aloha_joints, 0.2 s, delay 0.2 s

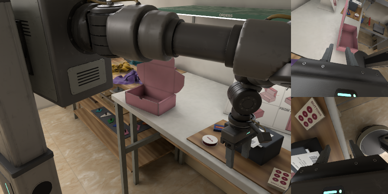R joints 93 87 -119 124 -67 -19 -128, 305 -518 58, 6 -6 -100, -95 30 -7, 61. L joints 79 44 -86 82 -49 37 46, 584 179 189, -3 -83 -56, -100 3 2, 39. Torso joints 760. Base. Camera -289 -658 526, 69 59 -42, 64 -77 -2
[1.381, 0.771, -1.508, 1.427, -0.848, 0.652, 0.809, 0.35, 1.622, 1.512, -2.074, 2.163, -1.168, -0.325, -2.233, 0.55, 0.760, 0.000, 0.000, 0.000]

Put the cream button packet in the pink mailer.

[1.381, 0.769, -1.510, 1.420, -0.849, 0.656, 0.806, 0.35, 1.609, 1.530, -2.010, 1.827, -1.219, -0.221, -2.766, 0.84, 0.760, 0.000, 0.000, 0.000]
